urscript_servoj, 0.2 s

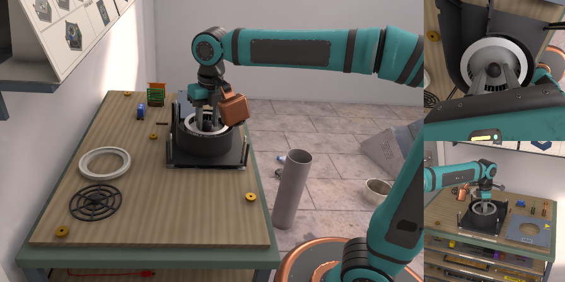R joints 20 -5 104 0 81 -140, 574 -186 98, 0 0 -100, -86 -50 0, 39. Camera 528 585 560, 3 -83 -56, -99 -8 7
servoj([0.3479, -0.0839, 1.8139, 0.0019, 1.4102, -2.4478])
rq_move(165)

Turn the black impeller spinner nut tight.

servoj([0.3440, -0.0833, 1.8136, -0.0072, 1.4112, -2.8175])
